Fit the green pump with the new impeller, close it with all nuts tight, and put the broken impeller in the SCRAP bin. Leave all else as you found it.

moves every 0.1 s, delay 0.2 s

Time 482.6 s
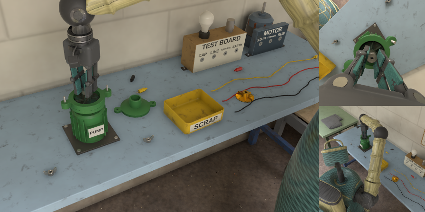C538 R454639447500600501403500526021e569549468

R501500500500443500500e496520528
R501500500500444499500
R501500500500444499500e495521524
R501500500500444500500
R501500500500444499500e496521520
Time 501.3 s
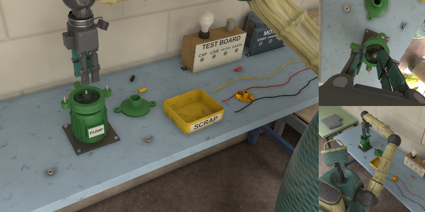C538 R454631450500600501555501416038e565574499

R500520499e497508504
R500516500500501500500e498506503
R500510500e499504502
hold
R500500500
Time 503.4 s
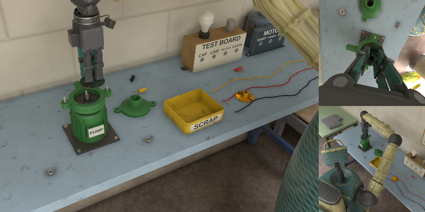C538 R460627449500600500551500414020e569571501

R537504514e530497527
R542507515e534497529
R545510516e537498530
R547512517e538500529
R548514518e539503529
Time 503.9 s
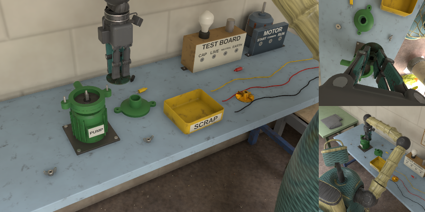C538 R479628455499600500551500414020e585568514

R547515517e539505528
R547516517e539506526
R546517517e540507525
R546518517e540508523
R545519516e539510522
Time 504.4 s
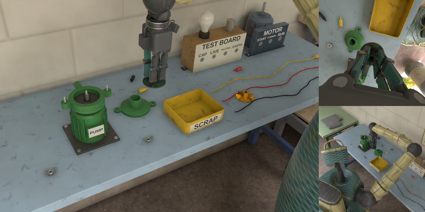C538 R505636464499600500551500414020e607570529

R542520515e536512520
R537522514e533512517
R531522511e527512514
R524521508e520512511
R516519505
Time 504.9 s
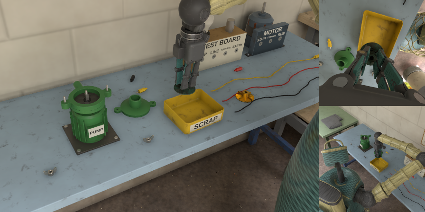C538 R529647473500600500551500414020e628576540

R508517503
R503512501
hold
R500500500
hold
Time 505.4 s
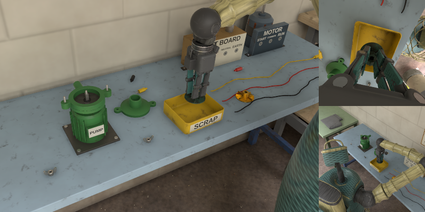C538 R537658475500600500551500414020e634580544

hold
R499508497
R499517495e492507502
R499525496e491511504
R500528498e492511504
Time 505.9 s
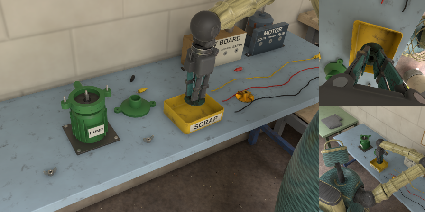C538 R537660475500600500551500414020e634581544

R500526499500500501500e494510503
R500521500e495509502
R500514500e496506501
R500508500e497504501
R500504499
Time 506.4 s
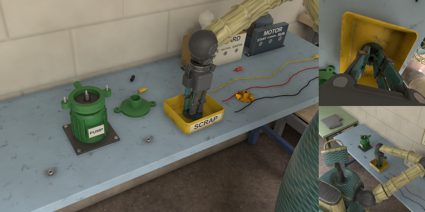C538 R537674474500600500551500414020e629586546

hold
hold
R500499500
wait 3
R500500499500500500518
hold
hold
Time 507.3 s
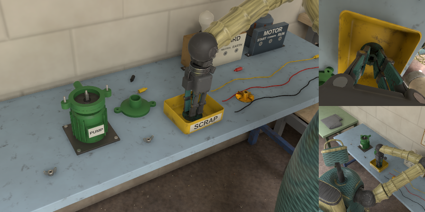C538 R537675474500600500551500414020e629587546

hold
R499499500
R500489500
R500476500500500500527
R502472500e508490497
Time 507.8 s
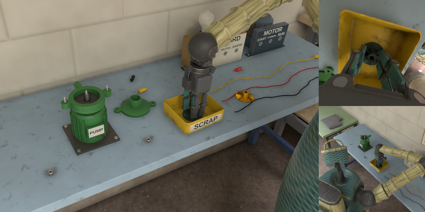C538 R537675474500600500551500414038e629587546

R503476501e509493499
R512485507e517498502
R522492515e530503507
R534496522500499500500e543510510
R541499527e553515511
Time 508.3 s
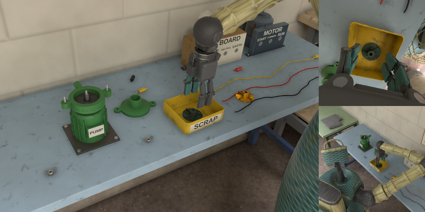C538 R540663476500600500551500414065e635583546

R545501529500499499500e559519511
R546502529e561523509
R546504529501499499500
R545504530
R543504528500499500500
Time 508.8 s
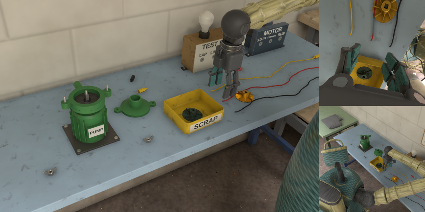C538 R564663491499600500552500415065e665592551

R540505526500499499500e554532497
R533506522501499499500
R525507516
R516508510
R508509505
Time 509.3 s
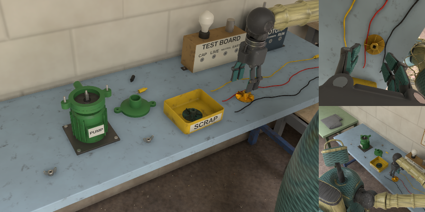C538 R585666504499600500554500416065e696608549

R503507502
hold
hold
hold
hold
hold
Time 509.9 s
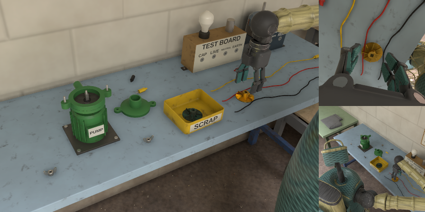C538 R589669506500600500554500416065e702612548

R498505498500500500473
R497510496
R497513497
R498513498
R500510499
R500507500
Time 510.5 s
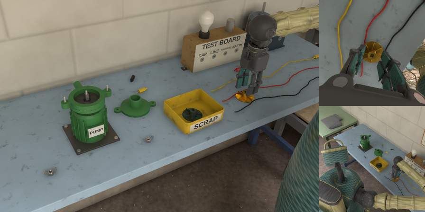C538 R588673505500600500554500416038e700612549

R500504500
hold
hold
R500499499500500500472
hold
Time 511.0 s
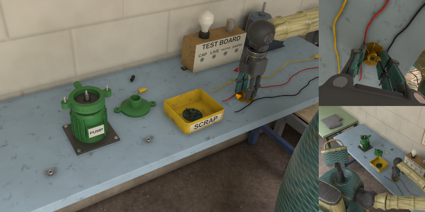C538 R588676505500600500554500416038e700613549

hold
R499500500
hold
hold
hold
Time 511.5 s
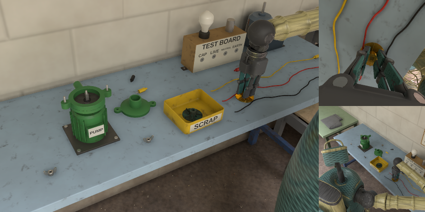C538 R588676505500600500554500416020e700613549

R498490498
R495480497
R487476493e484485502
R478476489e472479504
R469477485e461472504
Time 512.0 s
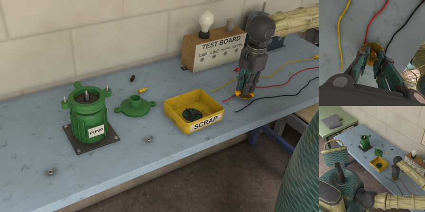C538 R586671505500600500554500416020e699611549

R461475482
R454475478
R449475476e440464496
R448476475e440468493
R447477475500501501500e441471489
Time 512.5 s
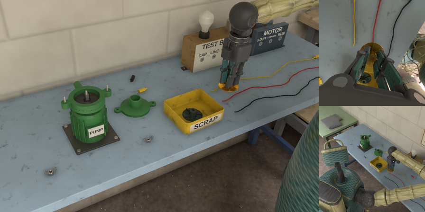C538 R565658495500600500554500416020e676595550

R447477474e442473486
R447478475e443476484
R446479475e444479482
R446480475499501501500e446482479
R446480475e447484477
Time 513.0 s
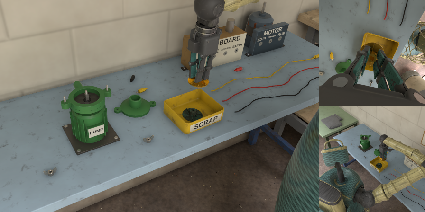C538 R536646482500600501553500415020e642578544

R446480475e448486475
R446481475e449488473
R445482475e450491471
R445483475500501501500e451493469
R445484475e452495467
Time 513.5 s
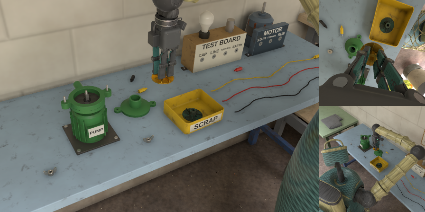C538 R506635469500600500552499415020e612570532

R445485475e452497465
R445487475e453500464
R449490477e457503465
R454493480e462505467
R461497483500501501500e468506471
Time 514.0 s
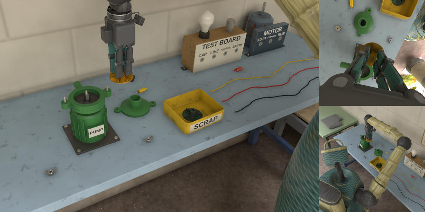C538 R475628455501600500552499414020e585568513

R467501486e473506475
R473507489e478508481
R480511493e483509487
R488512497e490508494
R495511499e495506499
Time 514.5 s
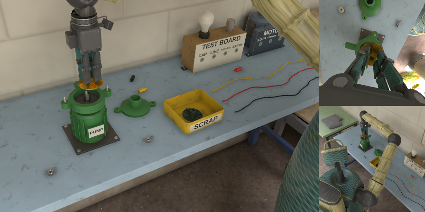C538 R457629446500600500551499414020e567571498

R498507500
hold
hold
hold
hold
hold
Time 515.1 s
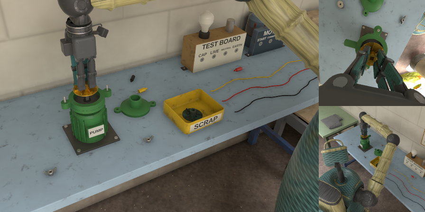C538 R454633446500600500551500414020e564574497

R501499501
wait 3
R500500500
R500502500
R500504500
R500505500
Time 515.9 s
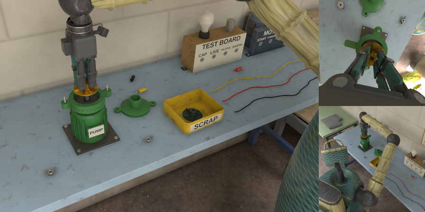C538 R454633446500600500551500414020e564574497

R500505500
R500504500
R500504500
R500505500
R500505500
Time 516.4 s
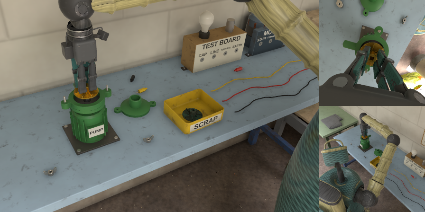C538 R454636446500600500551500414020e564575498

R500504500
R500504500
R500505499
R500505499
R500505500e498504502
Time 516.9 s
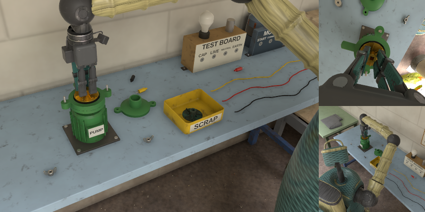C538 R454639447500600500551500414020e564576498

R500505500e498505503
R500505500
R500504500
R500504500
R500506500
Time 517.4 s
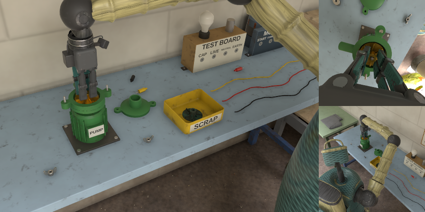C538 R454642446500600500551500414020e563578499

R500507499
R500500500
hold
hold
hold
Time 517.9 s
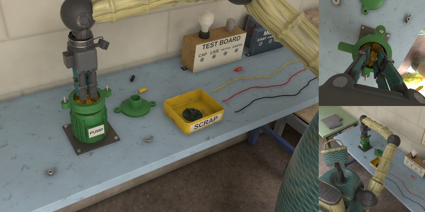C538 R454643446500600500551500414020e563577499

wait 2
R500500500501500500518
R500498500501500499535
R500488500
R500477501500499500500
R501476504500498500500
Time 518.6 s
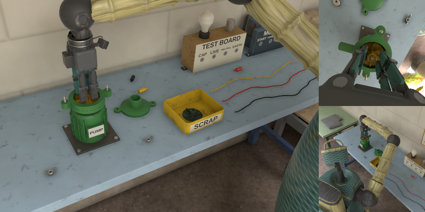C538 R454642447501600500551500414044e563577498

R501482510500497500500e504497503
R500490518500495500500e505502509
R501495525500494500500e507504513
R502501532500492500500e508506516
R502506537500490500500e509509519
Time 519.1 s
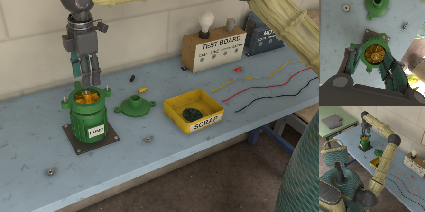C538 R454632453500600500556500417055e565574499

R502510543500488500500e510513522
R502513546500486500500e510515523
R502515543501486500500e509515521
R502516537501487500500e507514518
R501518532500488500500e506514516
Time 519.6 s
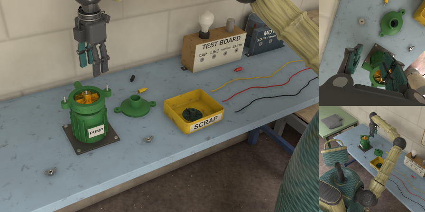C538 R456637475500600500573500432055e570580510

R501519530500489500500e506514515
R501522527501489500500e506516514
R501524525501489500500
R501526520500490500500
R501527517500491500500
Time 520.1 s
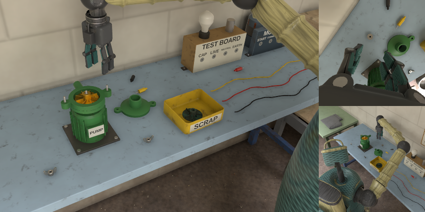C538 R457648492500600501587500450055e574588519

R501528513500492500500e501516509
R500530509500493500500e500518508
R500529506500493500500e498516506
R501527504500494500500e499513505
R500520502e500510504
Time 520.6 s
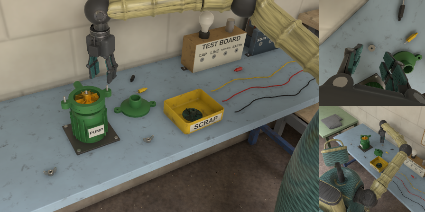C538 R457664500500600500594500465055e575597524

R500514501501499500500e499508502
R500507500501499500500e500504501
Re500501500
hold
hold
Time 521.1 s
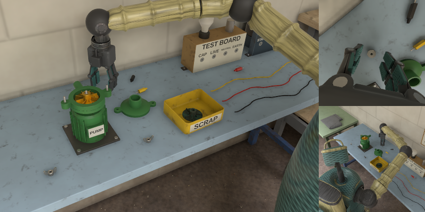C538 R457672500501600501595500470055e575602525

R500507499499500500483
R500514499
R500515500
R500512500
R500509500
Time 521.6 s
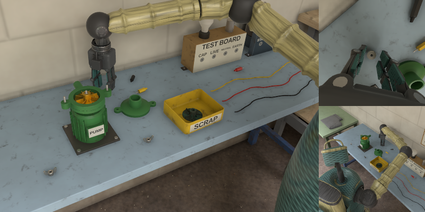C538 R457676500500600500595500470038e575604526

R500506500
R500503500
hold
R500500500500500500474
hold
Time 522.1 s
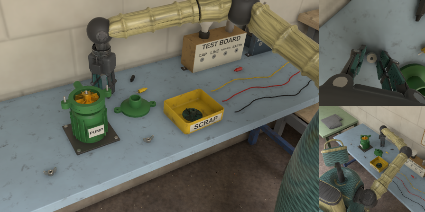C538 R457679500500600500595500470038e574605526

hold
hold
hold
hold
R500486499500495500500e502496500
R500472498500489500500e503491499
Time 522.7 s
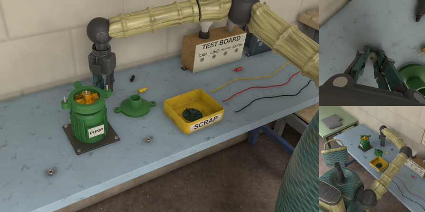C538 R457680500500600500595500470022e574605526

R500463496500483500500e502487497
R500462494500477500500e501487496
R500462491501473500500e500487495
R500464488500471500500e499488494
R499467485500471500500e497489493
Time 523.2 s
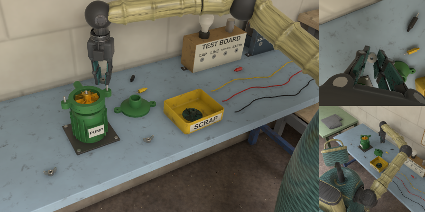C538 R457663499500600500600500500022e575601525

R499470483500471500500e495490492
R499473480500470500500e495492492
R499476478500470500500e493493491
R499477475500469500500e492493490
R499479473500468500500e492495490
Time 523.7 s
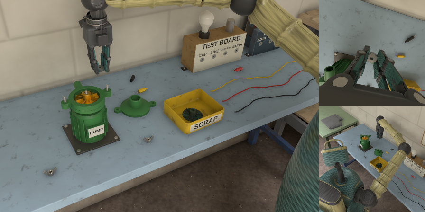C538 R457646489500600500585500553022e574595521

R499481470500468500500e491496489
R499484468500467500500e489497488
R499484463500464500500e488497486
R499485459500463499500e486497483
R498487458500465500500e485498483
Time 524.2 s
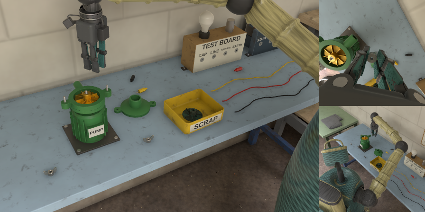C538 R456636473500600500537500593022e569592516

R498491460500468500500e486499483
R499496466500474500500e488501486
R499499471500480500500e489502488
R499505478500485500500e492504492
R499510485500488500500e494506496
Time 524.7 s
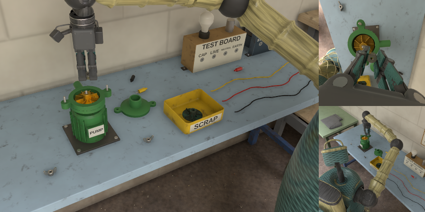C538 R455631452500600500479500598022e562591507

R499511492499492500500e496507499
R500511496499495500500e497507501
hold
R500502500
hold
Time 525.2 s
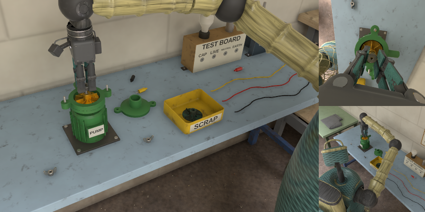C538 R454636446500600500462500593022e559594505

hold
R500503499
R501506498
R501506499
R500505500500503500500
R500503499500521500500e500498499
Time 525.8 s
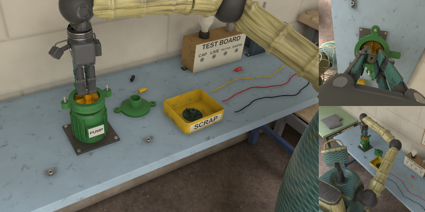C538 R454638446500600500463500593022e558595505

R501502500500541500500
R501502500500549500500e503490498
R501501500500551500500
R500501500500552500500e503488496
R500501500500552500500
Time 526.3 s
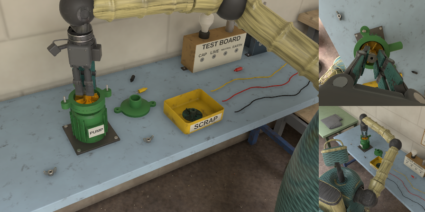C538 R454639446500600500512500599022e559592505

R500501500500552500500e503488496
R501501500500553500500
R501501500500553500500e504486495
R501501500500553500500
R501501500500553500500e504485493
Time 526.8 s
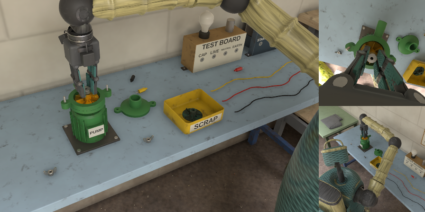C538 R454639446500600500589500545022e561584502

R501501500500553500500
R501501500500554500500e504484491
R501501500500554500500
R501501500500553500500e504483490
R501501500500554500500
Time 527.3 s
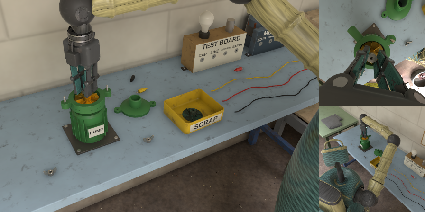C538 R454639446500600500586500448022e563576498

R501501500500554500500e504483487
R501501500500554500500
R501501500500555500500e504481483
R501500500500556499500
R501500500499556500500e504480481
